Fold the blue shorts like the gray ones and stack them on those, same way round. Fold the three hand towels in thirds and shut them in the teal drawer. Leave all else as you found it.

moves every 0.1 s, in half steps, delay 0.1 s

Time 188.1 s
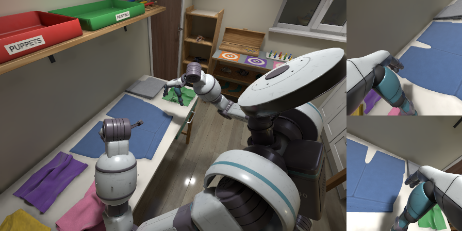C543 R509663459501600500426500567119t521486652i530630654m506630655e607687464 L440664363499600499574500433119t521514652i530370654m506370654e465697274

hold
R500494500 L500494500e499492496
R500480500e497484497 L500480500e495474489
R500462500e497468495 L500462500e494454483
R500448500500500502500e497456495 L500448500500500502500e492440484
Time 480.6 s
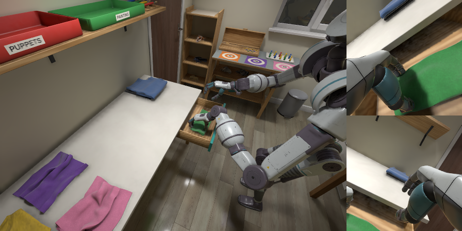C543 R582689509450586511421450535056t521520653i530596655m506597655e730676550 L561735464500600500591500459082t521493653i530391655m506390654e617694343

Lt500505500i500498500m500498500
L500502500500500502500t500505500i500498500m500498500
Lt500506500i500496500m500497500
Li500497500
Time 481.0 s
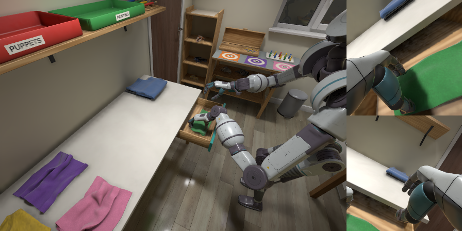C543 R582689509450586511421450535056t521520653i530596655m506597655e730676550 L561735464500600500591500459089t521498653i530389655m505388654e617694343

hold
Lt499504499i500497500m500496500
Lm500497500
Lt499505499i500496500m500496500
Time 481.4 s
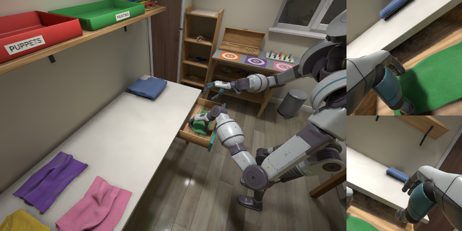C543 R582689509450586511421450535056t521520653i530596655m506597655e730676550 L561735464500600500591500459099t521503653i530384655m505384654e617694343

Lt500504500i500497500m500497500
hold
hold
Lt500503500i500497500m500497500
hold
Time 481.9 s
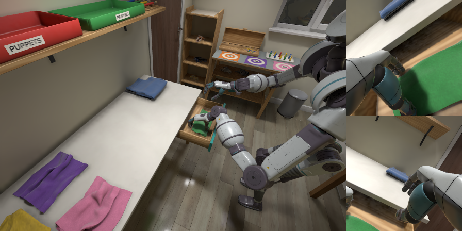C543 R582689509450586511421450535056t521520653i530596655m506597655e730676550 L561735464500600500591500459106t521507653i530380655m505381654e617694343

Li500497500m500497500
Lt500503500i500497500m500497500
hold
hold
Lt501500500
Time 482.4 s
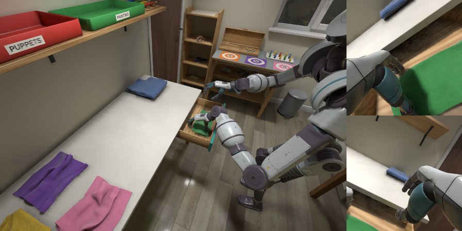C543 R582689509450586511421450535056t521520653i530596655m506597655e730676550 L561735464500600500591500459114t521511653i530376655m505377654e617694343

Lt501499500
hold
L502498500t500498501
L501490498t500497501i500501500
L503478497502500501500t500495501i500502500m501502500
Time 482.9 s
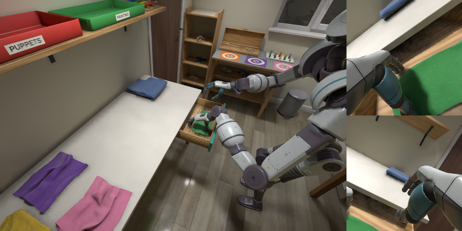C543 R582689509450586511421450535056t521520653i530596655m506597655e730676550 L561735464500600500591500459113t521510653i530376655m505376654e617694343

L505460497506500507500t500497501i500501500m501501500
L506446492510500514500t500490502i499506501m500504500
L506434490510500516500t500500499i500501500m500502500
L503426489510500516500t500499499i500504500m500505500e497490472
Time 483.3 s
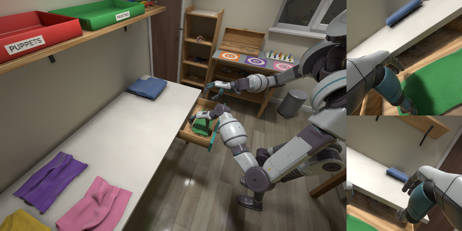C543 R582689509450586511421450535056t521520653i530596655m506597655e730676550 L562726463493600505591508459103t522503655i530380655m506379654e618694340

L501422489510500516500t500502498m500505500e494488475
L501428487511500518500t500497499i500503499m500505500e497490472
L498434486511502518500t500495500i500503500m500505500
L498438484513502519500t500494500i500504500m500505500
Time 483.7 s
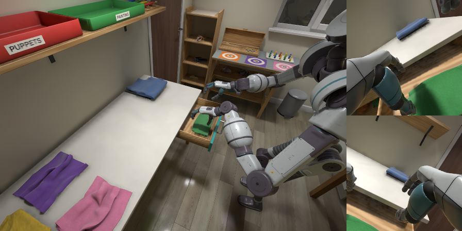C543 R582689509450586510421450535056t521520653i530596655m506597655e730676550 L562709461479597514589524460096t522501653i530384655m506385654e618692333

L495442481513502519500t500494500i500505500m500505500
L492446477513502519500t500494500m500505500
L487444472514502521500t499495500i500504500m500505500e508484450
L488448470516502521500t499495500i500505500m500505500e511482448
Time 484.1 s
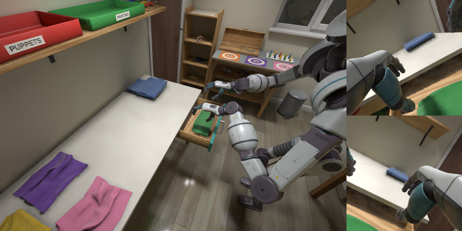C543 R582689509450586510421450535056t521520653i530596655m506597655e730676550 L560698457468592522584538462085t522495653i530388655m506391654e619690327

L485452467516500521500t500495500i500505500m500504500e513480447
L486458470513500517500t500496500i500505500e513484453
L491476482507502511500t500495500m500502500e510490473
Lt500500501i500501500m500501500e504498491
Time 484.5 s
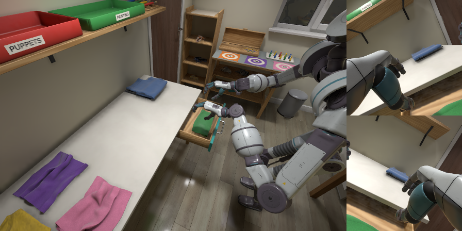C543 R582689509450586511421450535056t521520653i530596655m506597655e730676550 L557688451457585531578552465075t521489653i530394655m506395654e622686316

Lt500500501i500501500
Lt500501500
Lt500499499
hold
hold
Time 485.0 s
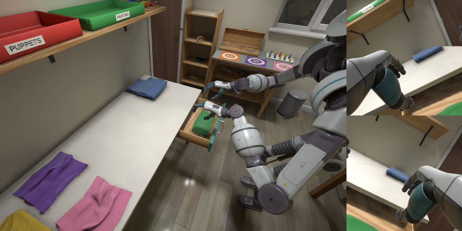C543 R582689509450586511421450535056t521520653i530596655m506597655e730676550 L557687451456584531577553465072t521488653i530395655m506396654e622686315

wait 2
B500502500
L500500498 B500504500
B501506500
B501509500
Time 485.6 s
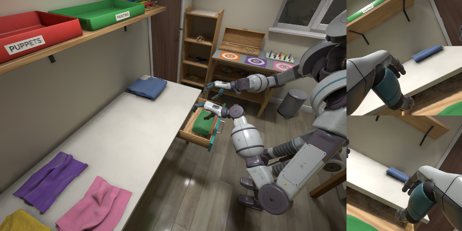C543 R582689509450586510421450535056t521520653i530596655m506597655e729676549 L556687451456584531577553465072t521488653i530395655m506396654e622686314

B501511500
B501514500
B501516500
B501518500
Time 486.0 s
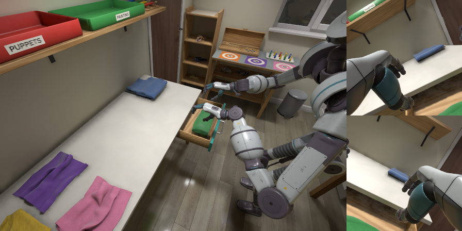C543 R580689504450586511421450535056t521520653i530596655m506597655e727676544 L554687446456584531577553465072t521488653i530395655m506396654e619686309

B502520500
B502522500
B502525500
B502527501
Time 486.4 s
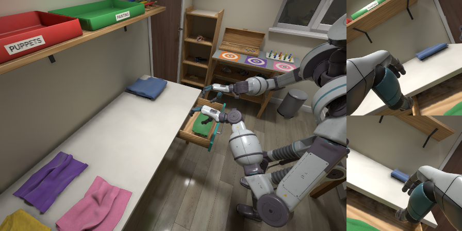C543 R576689497450586511421450535056t521520653i530596655m506597655e723676538 L550687439456584531577553465072t521488653i530395655m506396654e616686303

B502528501
B503530500
B503532500
B503533500
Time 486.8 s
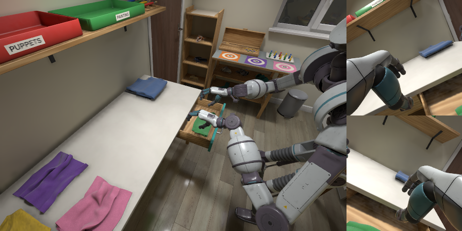C543 R570689487450586511421450535056t521520653i530596655m506597655e718676528 L545687429456584531577553465072t521488653i530395655m506396654e611686292

B503535500
L500500500 B503536500
B503537500
B503538500
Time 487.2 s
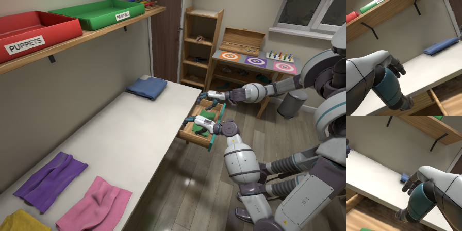C543 R564689474450586511421450535056t521520653i530596655m506597655e711676515 L538687416456584531577553465072t521488653i530395655m506396654e604686280

B503540500
B503541501
B503541501
B503541500
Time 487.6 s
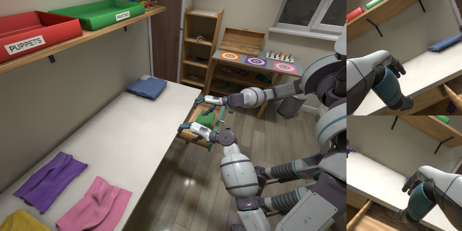C543 R556689459450586510421450535056t521520653i530596655m506597655e703676501 L530687401456584531577553465072t521488653i530395655m506396654e596686265

B504542500
B504542500
B504542500
B503542500
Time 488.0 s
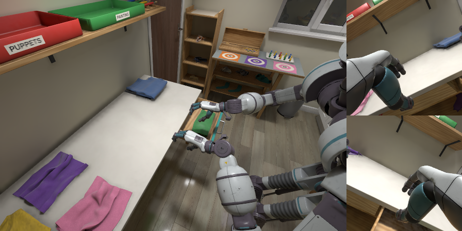C543 R546689442450586510421450535056t521520653i530596655m506597655e693676481 L521687384456584531577553465072t521488653i530395655m506396654e586686246

B503542500
B503542500
B503541500
B503541501
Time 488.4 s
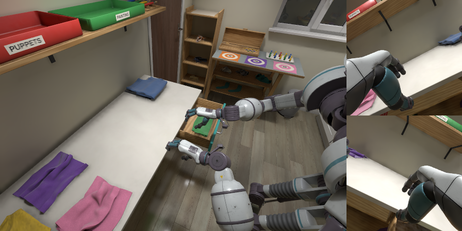C543 R538689426450586510421450535056t521520653i530596655m506597655e685676466 L513687368456584531577553465072t521488653i530395655m506396654e578686230

B504540501
B504539500
B503538500
B503537500
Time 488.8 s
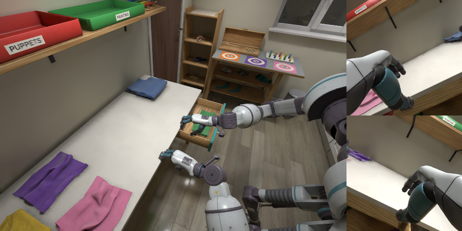C543 R531689413450586510421450535056t521520653i530596655m506597655e679676455 L506687355456584531577553466072t521488653i530395655m506396654e572686219

B503536500
B503534500
B502533501
B502531501
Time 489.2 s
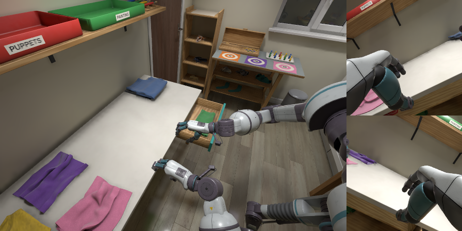C543 R523689398450586510421450535056t521520653i530596655m506597655e670676439 L498687340456584531577553466072t521488653i530395655m506396654e564686203

B502529500
B503527500
B502526500
B502524500
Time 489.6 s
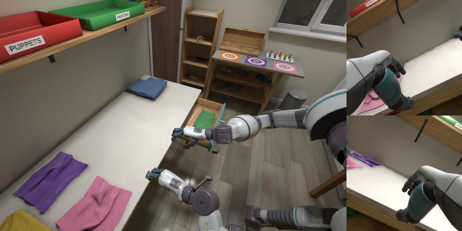C543 R518689387450586510421450535056t521520653i530596655m506597655e664676428 L492687329456584531577553466072t521488653i530395655m506396654e558686192

B502522500
B502519500
B501517500
B501515500
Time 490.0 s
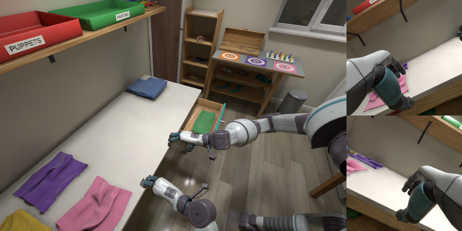C543 R514689380450586510421450535056t521520653i530596655m506597655e661676422 L489687322456584531577553466072t521488653i530395655m506396654e555686186

B501513500
B501510500
B501508500
B501505500
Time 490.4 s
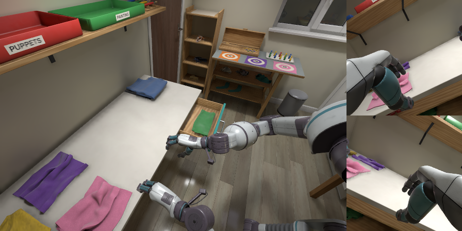C543 R511689375450586510421450535056t521520653i530596655m506597655e659676417 L486687317456584531577553466072t521488653i530395655m506396654e553686182

B500503500
hold
hold
hold
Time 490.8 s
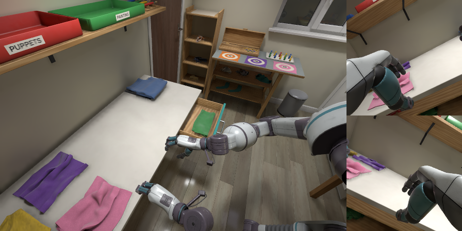C543 R511689374450586510421450535056t521520653i530596655m506597655e658676416 L485687316456584531577553466072t521488653i530395655m506396654e552686180

hold
R488504478504500509500 L489506482504500509500t500499500i500502500m500501500
R478508456509500518500 L481510466508500516500t500498500m500502500
R473512441510500522500 L478514454509500520500t500497500m500501500
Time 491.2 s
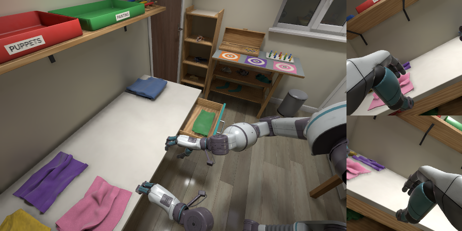C543 R510689373448585511422448534056t521520653i530596655m506597655e658678415 L485687315454583532576555466072t521488653i530396655m506396654e553686179

R471510441510500524500e491558432 L476510455510500522500t501489500i500506500m500503500e543490452
R472512445510502524500e493554432 L476514456510500522500t500498500i500502500e544492456
R472512447510500524500 L477514458509500520500t500492500i500505500m500504500
R472514445510500524500 L477514458509500520500t500503500i500501500m500502500
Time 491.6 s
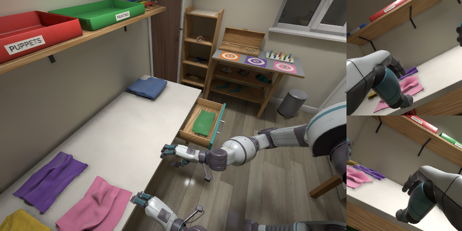C543 R503691360434573518433432530056t521520653i530596655m506597655e656692397 L479690305441572538566569471061t522481653i530400655m506399655e564684167

R471512443510500524500e493546423 L476514456510498522500t500501500
R471512443510500524500e491542426 L476516456510498522500m500501500
R473512451510500524500e491536432 L477514458509500520500
R482510470e493522456 L485510475505500513500
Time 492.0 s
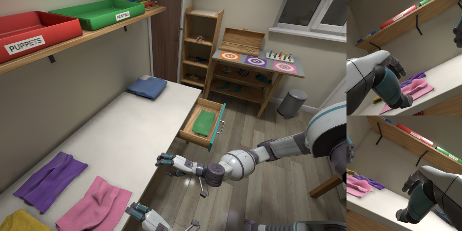C543 R497692350424562522443421524056t521520653i530596655m506597655e654699386 L474691298432561541556579475061t522482653i530402655m506401655e573686164

R493504487501500506500e497508482
Re500500498
hold
hold
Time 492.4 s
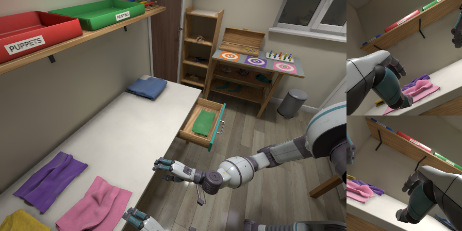C543 R495693346420556523449417522056t521520653i530596655m506597655e653702380 L472692295429556543551583477061t522482653i530402655m506401655e578687164

hold
Le512508507
Le536526522
Le555538536
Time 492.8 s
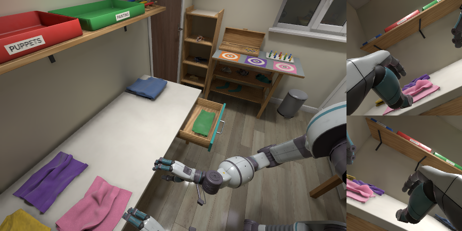C543 R495693346420556523449417522056t521520653i530596655m506597655e653702380 L472692295429556543551583477061t522482653i530402655m506401655e579688164

Le560540540
Le556536543
Le555534544
Le551532545
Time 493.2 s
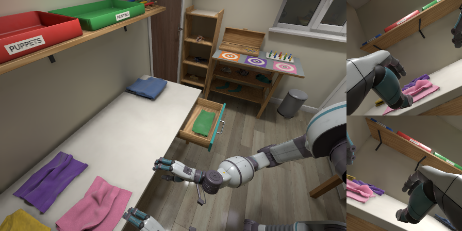C543 R495693346420556523449417522056t521520653i530596655m506597655e653702380 L472692295429556543551583477061t522482653i530402655m506401655e593697174

Le548528543
R500500500
hold
hold
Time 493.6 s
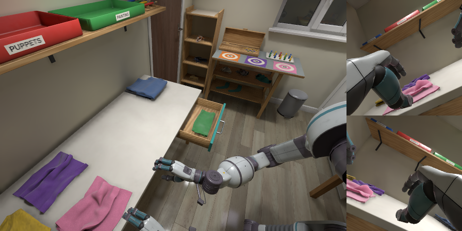C543 R495693346420556523449417522056t521520653i530596655m506597655e653702380 L472692295429556543551583477061t522482653i530402655m506401655e598700180

hold
hold
hold
R484516461504500507500 L484516463504500507500
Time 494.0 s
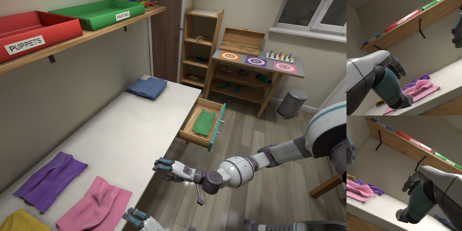C543 R495693346420556523449417522056t521520653i530596655m506597655e653702380 L472692295429556543551583477061t522482653i530402655m506401655e599700180

R466534422506500515500e469532425 L467532428508500515500t500499500
R459542405506500517500e458534418 L461546413508500516500i500501500m500501500
R460536415509502518500e455522435 L463542419509500518500
R463538429506502517500 L466542432508500516500e565536657
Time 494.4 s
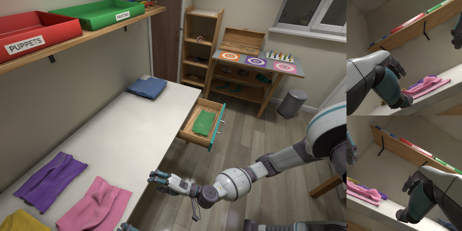C543 R488699332415547526457412519056t521520653i530596655m506597655e648707369 L465698281424547545543588481060t522482653i530402655m506402655e613706191

R466540439506500517500 L469542444508498516500i500501500m500501500e530524635
R469538450506498517500 L471536452507498519500e503518611
R473536457508498516500 L474536461508498516500t500499500
R475532473508500515500 L475534475508498515500e476508560
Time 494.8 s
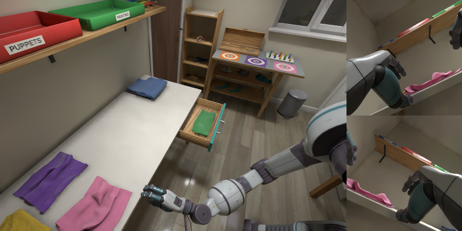C543 R480707319410533528470406513056t521520653i530596655m506597655e636709359 L459707269418533548530594487058t522482653i530403655m506403655e620712224

R475534484505500513500 L474532486505500513500i500501500m500501500e468504529
R471534491505500511500 L471530491505500511500e459502510
R466532496505500511500 L466528496505500511500e456502505
R463526501505500511500 L463526501505498511500e452502512
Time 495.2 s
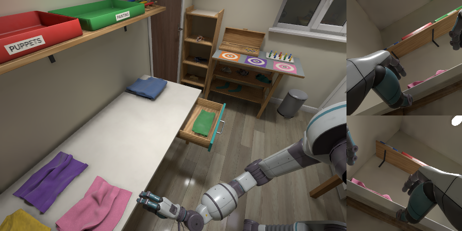C543 R475713316407524529478403510056t521520653i530596655m506597655e629708357 L454712267416524549522597491057t522481653i530403655m506403655e615713228

R463526509504500509500 L462524506504498509500e449502511
R460516514501500506500 L458514515502500508500e449500501
R455510518500500502500 L453508518e448500499
R452506521 L450506521
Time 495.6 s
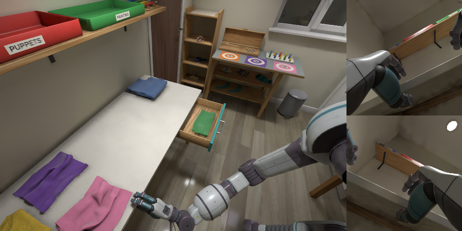C543 R467717318406517530484402507056t521520653i530596655m506597655e619706356 L445716268414517549515599493057t522481653i530403655m506404655e604713230

R448504522 L448506524500500498500
R454504520 L452504523
R463504516 L461504518
R476508512 L476506510
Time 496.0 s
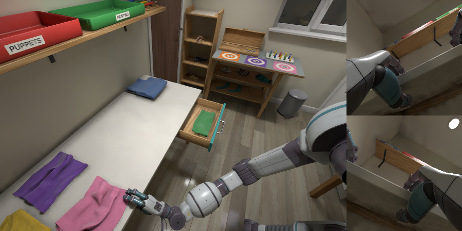C543 R456718323406517530484402507056t521520653i530596655m506597655e609704356 L434717273415517549516599493057t522481653i530403655m506404655e591712233

R487508505 L485506506
R493510504 L493510504
R494508501 L495508503
hold
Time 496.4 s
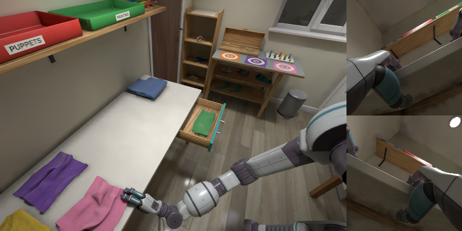C543 R454720324406517530484402507056t521520653i530596655m506597655e606703355 L432719274415517549516599493057t522481653i530403655m506404655e588712234

L498504500
R500500500 L500500500
hold
hold
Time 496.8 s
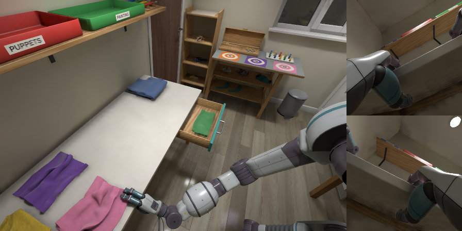C543 R454721324406518530484402507056t521520653i530596655m506597655e606703355 L431719274415517549516598493057t522481653i530403655m506404655e588712234

hold
hold
hold
L500500502
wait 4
R500502500 L500502500
hold
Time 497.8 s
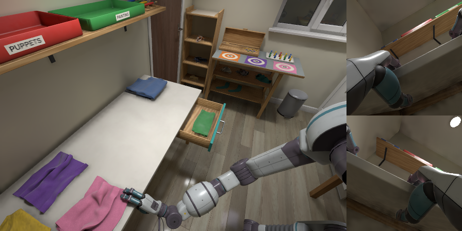C543 R454721324406518530484402507056t521520653i530596655m506597655e606703355 L431719275415517549516598493057t522481653i530403655m506404655e588712234

R500504500
hold
R500504500 L500502500
R500504500m500499499
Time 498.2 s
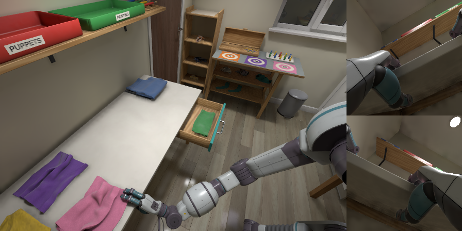C543 R454721324406517530484402507056t521520653i530597655m506597655e606703355 L431719275415517549516598493057t522481653i530403655m506403655e588712234

R500504500 L500502500m499500500
R500504500i500499500
L500502500
Rm501497500 Lm500501500
hold
Ri500498500
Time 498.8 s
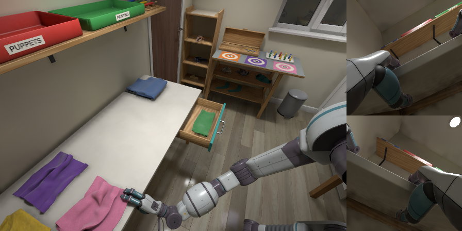C543 R454722324406517530484402507057t521519653i530597655m506598655e606703355 L432720275415517549516598493057t522481653i530403655m505403655e588712234

R500504500 L500502500
Rm500496499 Lm500502499
Ri500497500
L498502499i500501500m501502499
hold
Rm499495499
L502502500m500503500
R507504496i500497499 L507502496
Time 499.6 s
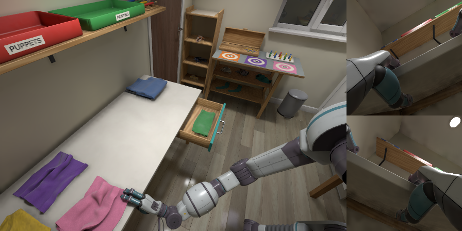C543 R454722324406517530484402507057t521519653i530597655m506597655e606703355 L432720275415517549516598493057t522481653i530404655m506403654e588712234

R515504494m500495499 L517502494
R526504489 L526502489
R532504488 L531502486
R535504485i499497500 L533502485
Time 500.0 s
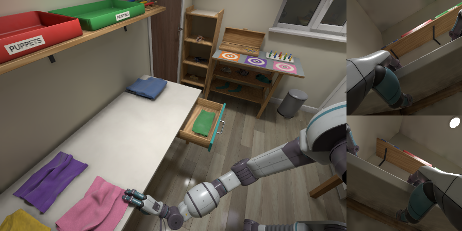C543 R458722323406517530484402507057t521519653i530596654m505597655e610704355 L435720273415517549516598493058t522481653i530403655m506403655e593712232

R533504485m501495499 L533502485m500504499
R533506485 L533502485
R535506485m501495499 L533502483i501502499
R535506485 L535502483
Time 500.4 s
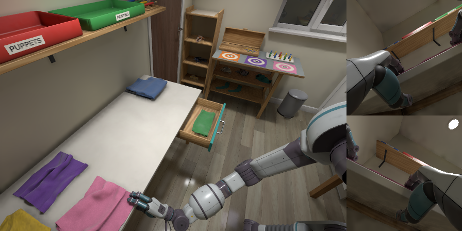C543 R464722320406518530484402507057t521519653i529597654m506597655e615706356 L442720270415518549516598493057t522481653i530403655m506403655e600713230

R533504485i501496500m500494499 L533502485m499505499
R526506489 L526502489i500502500e525498477
R519506493 L516502492e516498473
R509506496
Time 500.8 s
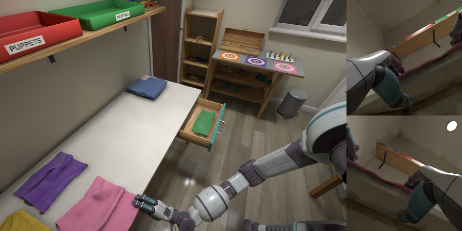C543 R470721317406517530484402507056t521519653i530596655m506597655e619707356 L448719267415517549516598493057t522481653i531404654m505404654e605713225

L504504499i499501500
L500502502m501505499
hold
Rt500501500i500496500m500496499 Lt500499500m501503499
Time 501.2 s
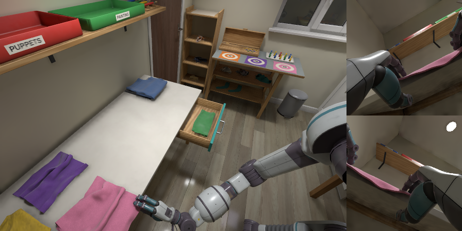C543 R471721317406517530484401507056t521519653i530596655m506596654e620707356 L449720267415517549516598493057t522481653i530404654m506403654e606713225

R502504500t500502500i500498500m500498500 L500500500m500501500
R504502499t501511499i500493499m500496499 L502500500t500489499i500507499m500504499
R504502499t500502500i500497500m499500500 L502498500t500498500i500502500m500501500
R504500499t500503500i500494500 L504496501t500496500i500504500m500501500
R506500499i500499500m500499500 L504496499t500498501i500504501m500499501
